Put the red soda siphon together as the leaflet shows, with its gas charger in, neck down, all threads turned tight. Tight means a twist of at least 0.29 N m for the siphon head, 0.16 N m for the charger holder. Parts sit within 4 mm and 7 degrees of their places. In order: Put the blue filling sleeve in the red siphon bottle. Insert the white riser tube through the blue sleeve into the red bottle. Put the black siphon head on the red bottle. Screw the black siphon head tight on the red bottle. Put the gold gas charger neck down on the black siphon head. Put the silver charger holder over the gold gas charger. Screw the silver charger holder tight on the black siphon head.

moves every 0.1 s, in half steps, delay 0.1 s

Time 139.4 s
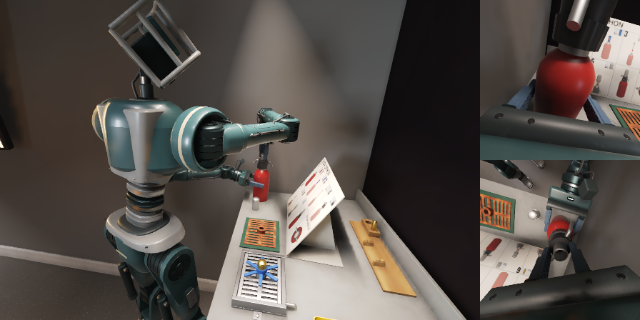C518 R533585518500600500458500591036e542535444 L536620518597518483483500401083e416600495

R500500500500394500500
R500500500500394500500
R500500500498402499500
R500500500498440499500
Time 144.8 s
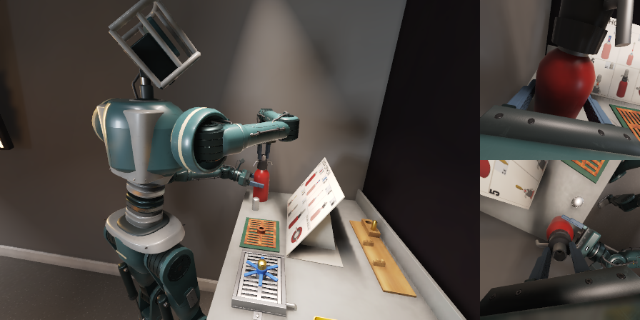C518 R533586518500600500415500448036e541534444 L536620518597518483483500401083e416601494

R500500500500394500500
R500500500500392500500
R500500500500392500500
R500500500500390500500
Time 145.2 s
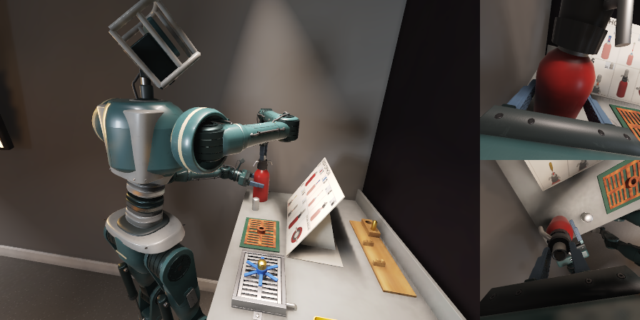C518 R533586518500600500471500404036e542534444 L536620518597518483483500401083e416601494

R500500500500390500500
R500500500500390500500
R500500500500390500500
R500500500500392500500
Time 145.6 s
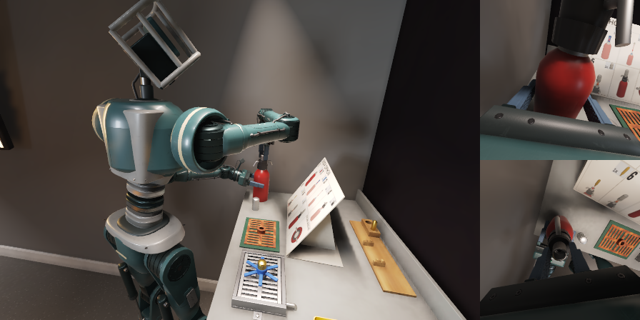C518 R533586518500600500551500414036e542534444 L536620518597518483483500401083e416601494

R500500500498392499500
R500500500498392499500
R500500500500390500500
R500500500500390500500
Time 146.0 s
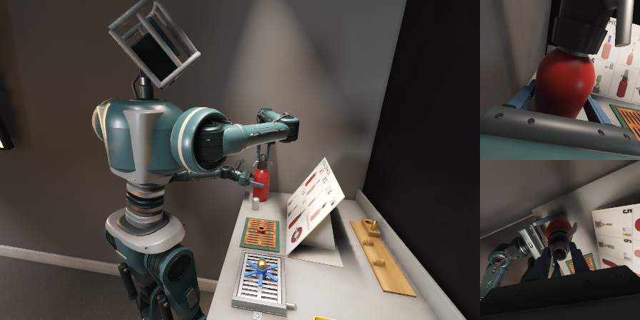C518 R533586518500600500598500478036e541535444 L536620518597518483483500401083e416601494

R500500500500390500500
R500500500500392500500
R500500500500392500500
R500500500498390499500
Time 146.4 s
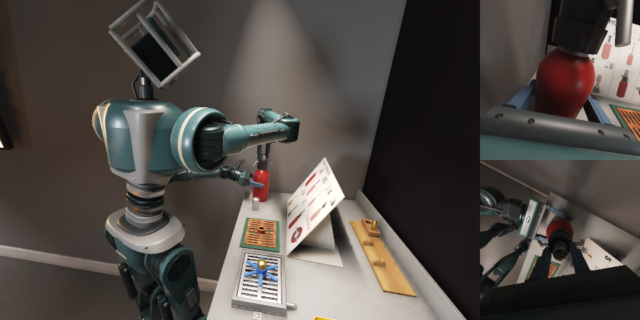C518 R533586518500600500582500557036e542535444 L536620518597518483483500401083e416601494

R500500500498390499500
R500500500499392502500
R501500498499392502500
R501500498500392500500
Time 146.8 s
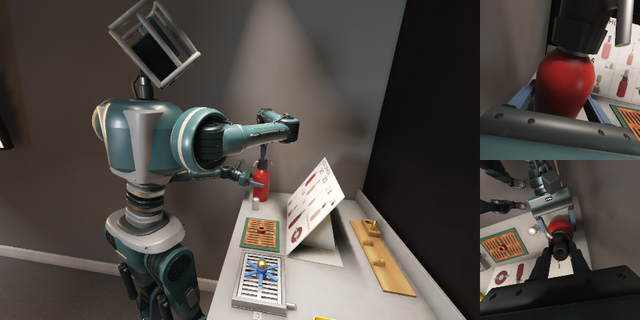C518 R533586518500600500514500599036e542535444 L536620518597518483483500401083e416601494

R500500500500390500500
R500500500498390499500
R500500500498392499500
R500500500500398500500
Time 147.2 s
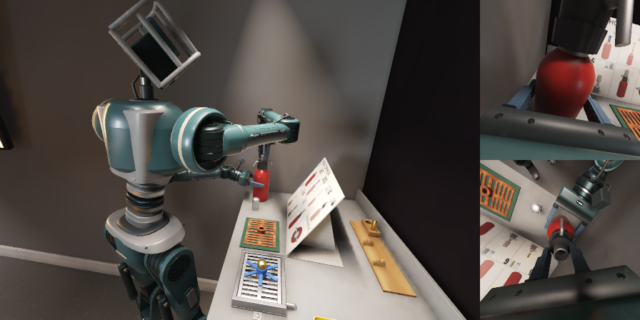C518 R533586518500600500437500578036e542535444 L536620518597518483483500401083e416601494

R500500500500436500500
hold
hold
R500498500500500500464
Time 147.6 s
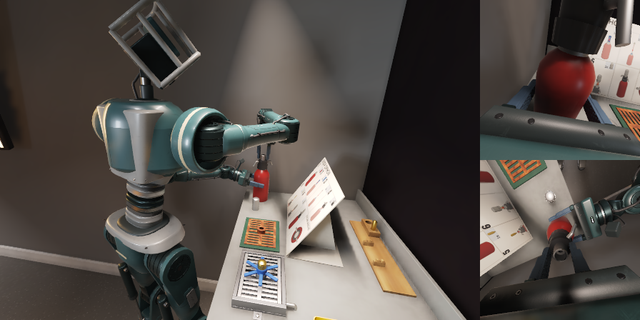C518 R533586518500600500408500539036e542536444 L536620518597518483483500401083e416601494

hold
R500500500
hold
R500500500500508500500
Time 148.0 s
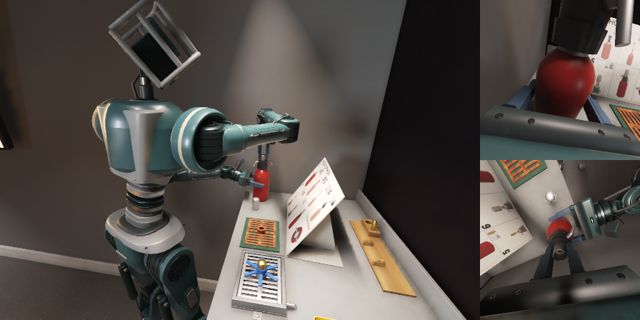C518 R533586518500600500408500539026e542535444 L536620518597518483483500401083e416601494

R500500500500546500500
R500502500500586500500
R500502500500604500500
R501502498502606501500e503496499
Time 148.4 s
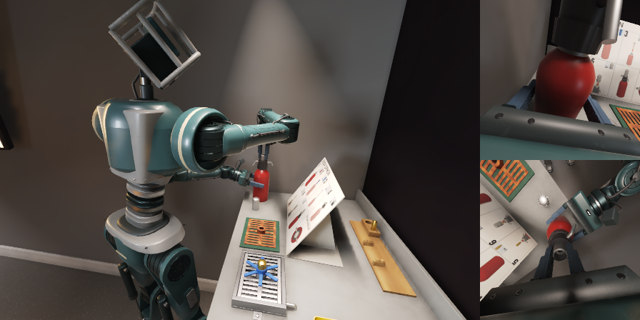C518 R533586518500600500426500567025e541536444 L536620518597518483483500401083e416601494

R503502499503608499500
R503502499501608498500
R502502501500608500500
R500502500500608500500
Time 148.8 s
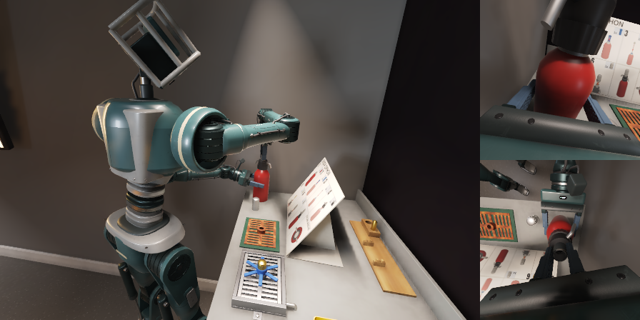C518 R533586518500600500497500600025e542535444 L536620518597518483483500401083e417600494

R501502498500608500500
R501502498500608500500
R503502499500608500500
R501502498500608500500
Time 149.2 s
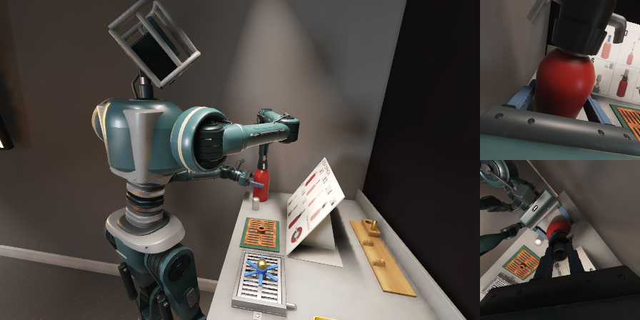C518 R533586518500600500571500571025e542535444 L536620518597518483483500401083e417600494

R501502498501608498500
R501502498501608498500e501490498
R502502501500608500500
R500502500500608500500
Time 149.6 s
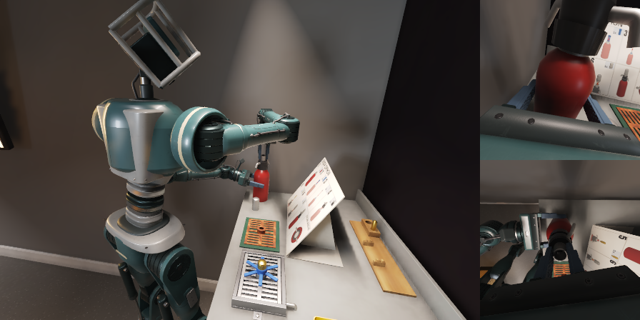C518 R533586518500600501600500497025e542535444 L536620518597518483483501401083e416601494

R501502498501608498500
R501502498501602498500
R501502498500578500500
R500502500498554499500
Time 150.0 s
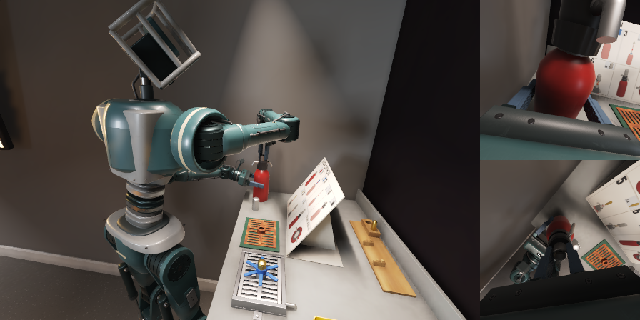C518 R533586518500600501567501426025e542534444 L536620518597518483483500401083e416601494

R498502499498542499500
R499502497500538500500
R501502498500538500500
R500502500500540500500
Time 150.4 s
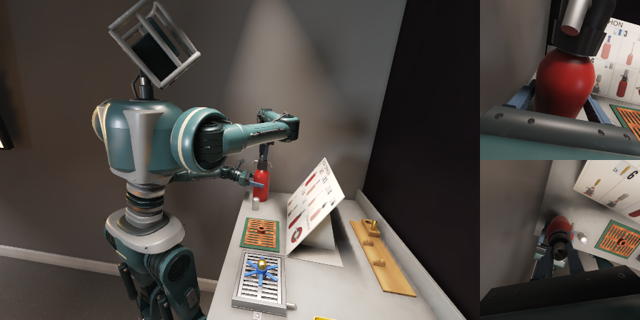C518 R533586518500600501537501407025e542534444 L536620518597518483483500401083e416601494

R498502499498538499500
R498502499500538500500
R501502498500538500500
R500502500500540500500
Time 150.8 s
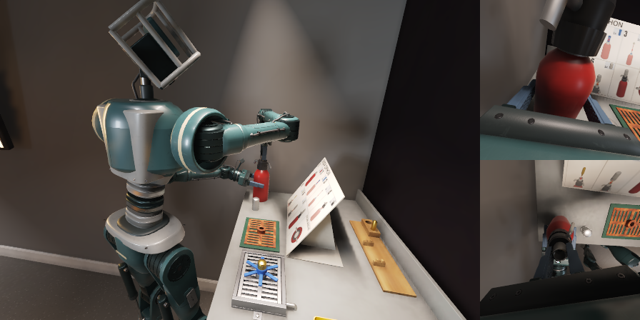C518 R533586518500600501508501400025e542534444 L536620518597518483483500401083e416601494

R500502500500540500500
R500502500500540500500
R501502498500542500500
R500500500500488500500 L500500500500500500500
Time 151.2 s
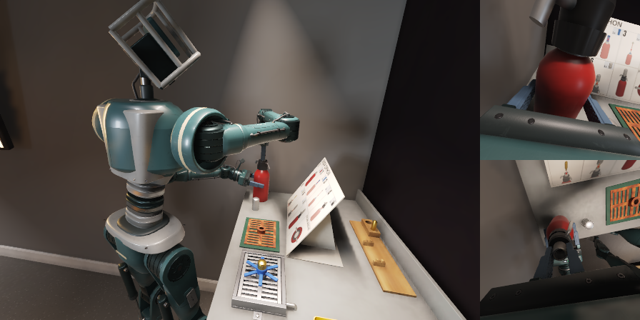C518 R533586518500600500480500402026e542534444 L536620518597518482482500402083e417600494

hold
hold
hold
hold
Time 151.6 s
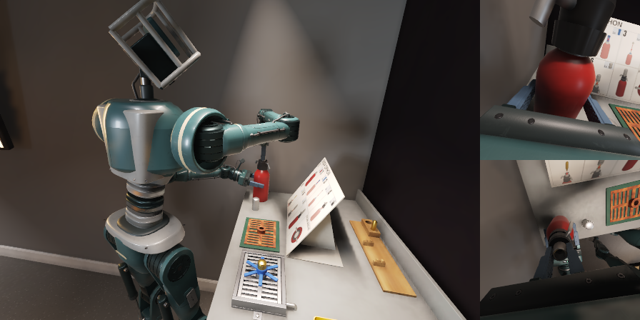C518 R533586518500600500485500401025e542534444 L536620518597518482482500402083e417600494

R500500500500512500500
R500500500500526500500
R500500500500536500500
R500500500500536500500
R500500500502534501500
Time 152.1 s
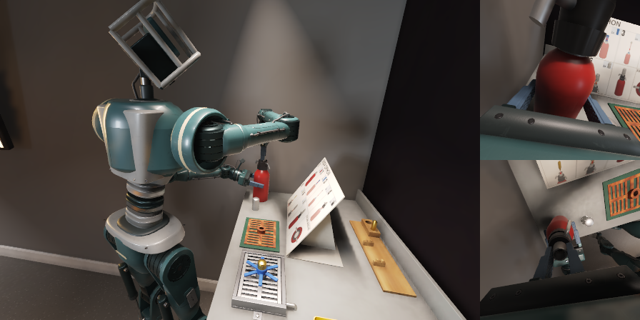C518 R533586518500600500471500404026e542534444 L536620518596518481480500402083e417600495

R500500500502534501500
R500500500500534500500
R500500500500534500500
R500500500500534500500
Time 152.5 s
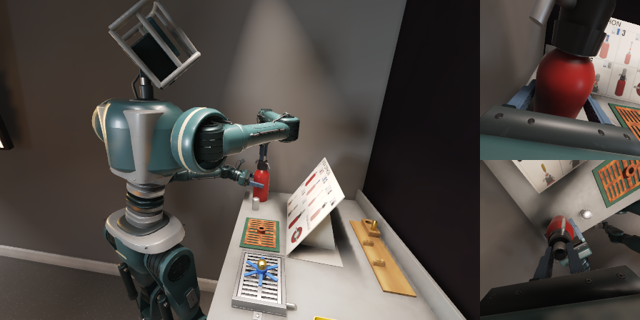C518 R533586518500600500448500415026e542534444 L536620518597518481481500402083e417600495

R500500500500530500500
R500500500500520500500
hold
hold
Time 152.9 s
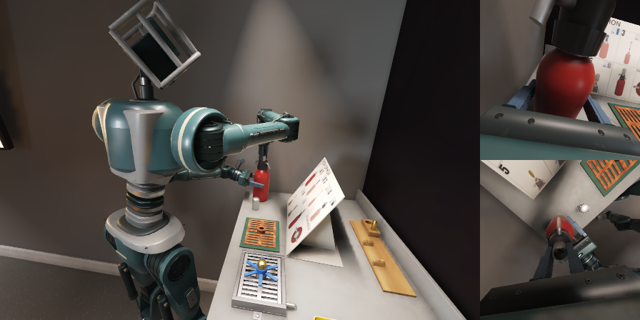C518 R532586518500600500432500426025e541534444 L536620518596518481480500402083e417600495

R501500498500502500511
hold
R500500500
hold
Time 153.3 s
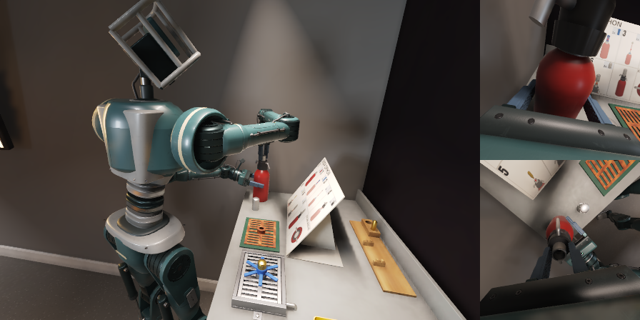C518 R533586518500600500432500427036e542534444 L536620518597518482482500402083e417600495

hold
hold
R500488500
R500476500
R503458499
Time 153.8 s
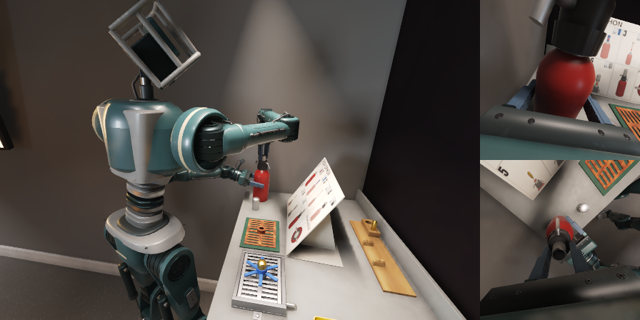C518 R533586518500600500431500427036e542534444 L536620518597518482482500402083e417600495

R508444497
R523440483
R541442471
R564452456
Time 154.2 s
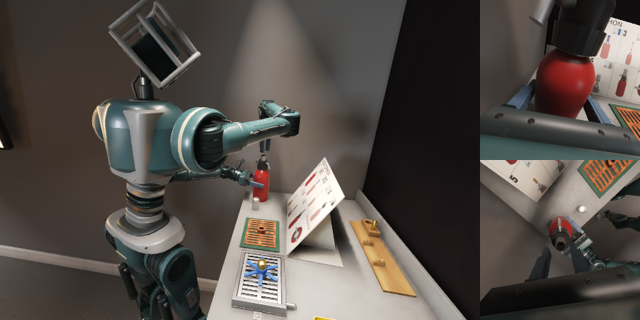C518 R534576517500600500432500427036e542529442 L536620518597518482482500402083e417600494

R580462447
R587470441
R589478440
R590486438
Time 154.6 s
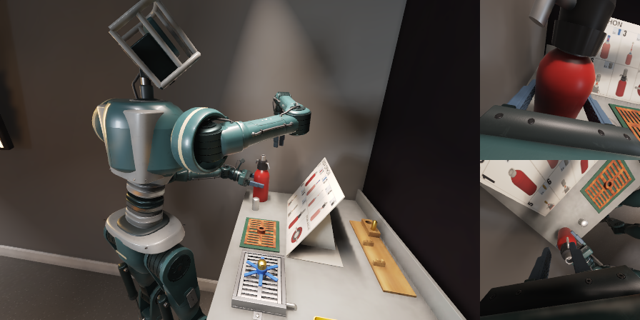C518 R551566506500600500431500427036e548525432 L536620518597518482482500402083e417600495

R591492436
R591498436
R590502438
R587506439
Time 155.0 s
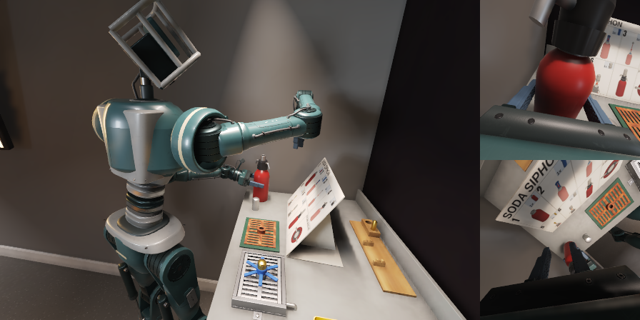C518 R571564492500600501432500427036e552526421 L536620518597518482482500402083e417600495

R581508443
R561510457
R540508474
R519504488
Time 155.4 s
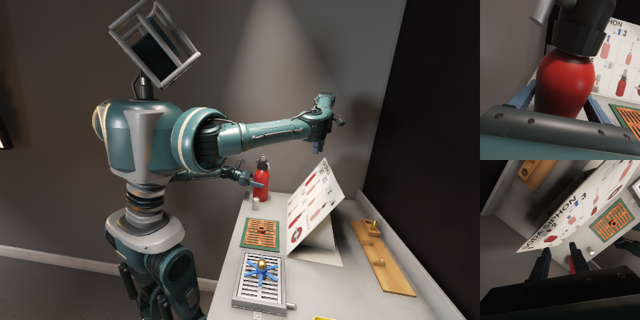C518 R588565480499600501432500427036e554527415 L536620518597518482482500402083e417600495

hold
hold
hold
L499500497
L497500497 B502499501
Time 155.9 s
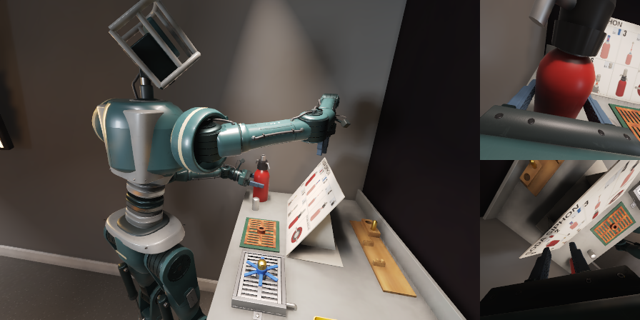C518 R590566478500600501432500427036e554527414 L536620518597518482482500402083e417600495

L495500492 B504498501
L492500488 B507498502
L489500485 B509497503
L487500482500502500500 B510496503
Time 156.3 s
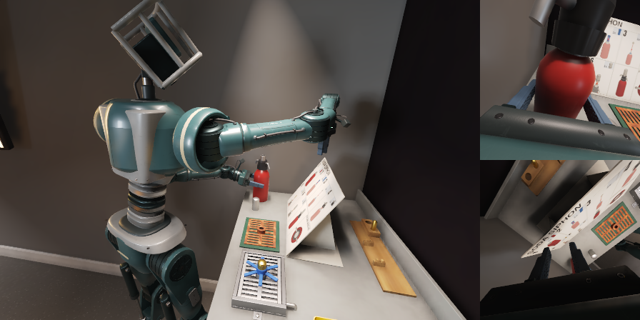C518 R591566480500600501432500427036e556527416 L536620518597518482482500402083e416602495

L486500482 B511495503
L485500479501502498500 B513495504
L483500476 B514495504
L482500476500502500500 B514495504
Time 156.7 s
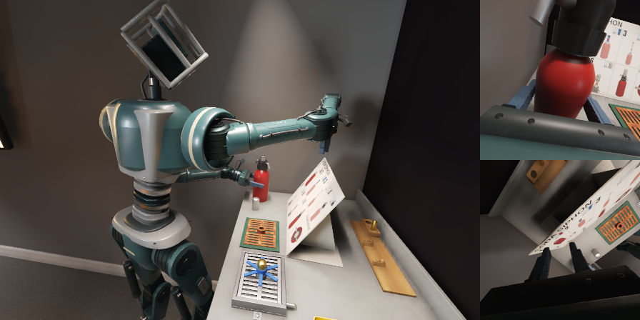C518 R595566485500600501433500426036e560527420 L536620518597518482482500402083e415604497

L482500475500502500500 B514494504
L482500475 B514494505
L484500476500502500500 B514495505
L485500479 B513495504
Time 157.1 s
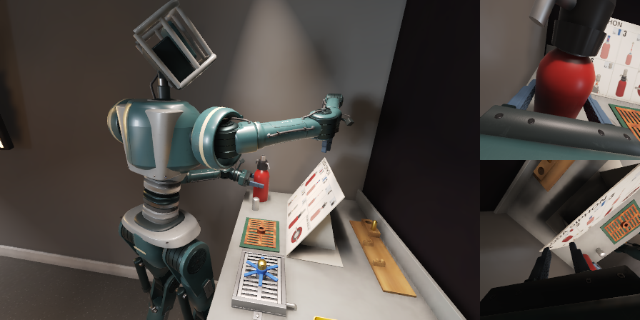C518 R600566491500600501434500425036e566527426 L536620518597518482482500402083e414607499

L486500481500502500500 B512496503
L489500485 B510496503
L490500487500502500500 B508497503
L491500490 B506497502
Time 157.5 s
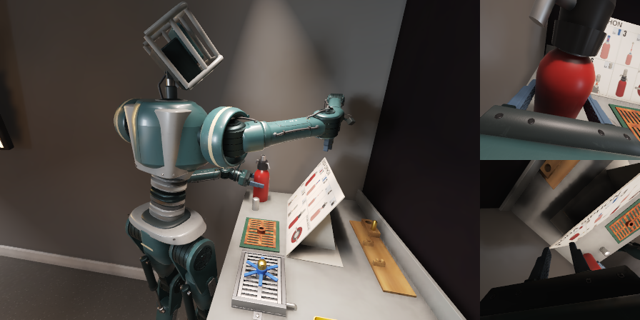C518 R604566496500600501434500425036e570527431 L537620518597518482482500402083e414608500

L494500493 B505498501
hold
hold
hold
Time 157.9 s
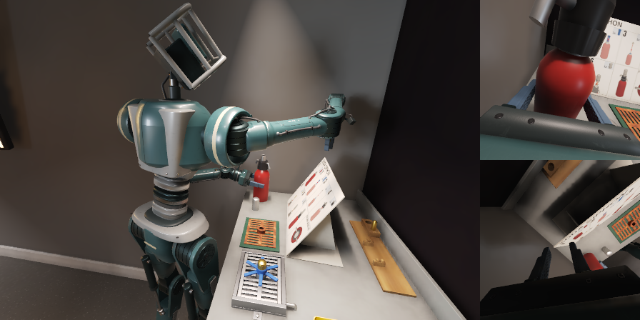C518 R605566498500600501435500424036e572527433 L537620518597518482482500402083e413609501

R508504491499498497500 L500500500
R520510478497498497500
R534518460496496494500
R547526446495492491500
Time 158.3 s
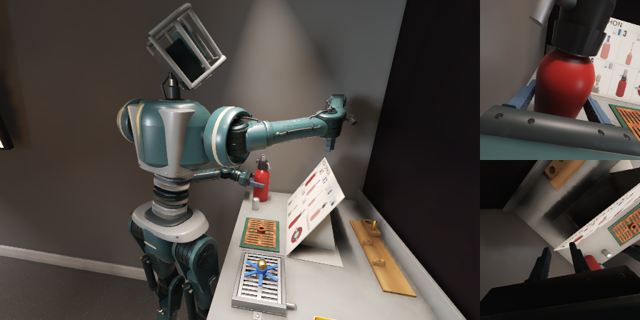C518 R607567496501600500435500424036e573527431 L537620518597518482482500402083e414609501

R554538434493490491500
R554548430491490490500
R552556429492490488500
R548562429492490488500
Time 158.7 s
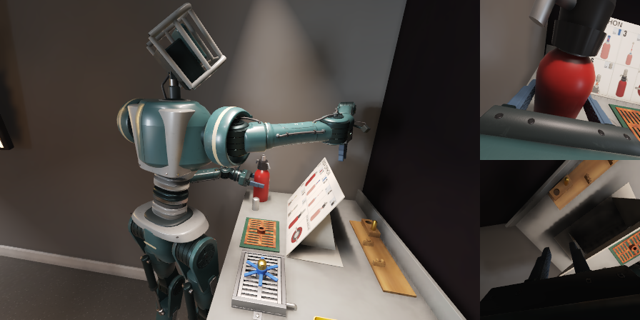C518 R618575482508600495441501420036e575531422 L537620518597518482482500402083e413609501

R544566432492490488500
R541568435492490488500
R538574438492490488500
R535576439492490488500
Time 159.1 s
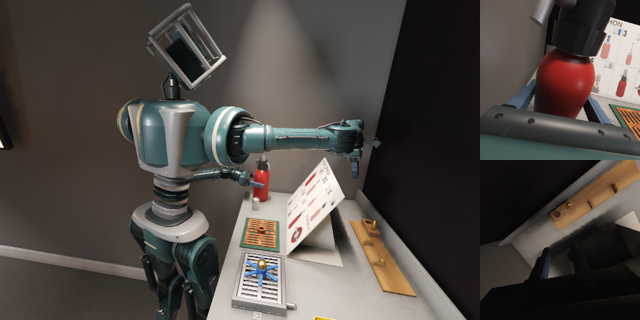C518 R628589468518598490447501415036e575536412 L537620518597518482482500402083e413609501

R533578443492490488500
R529580447494490489500
R524576454494490489500
R521568461494492489500
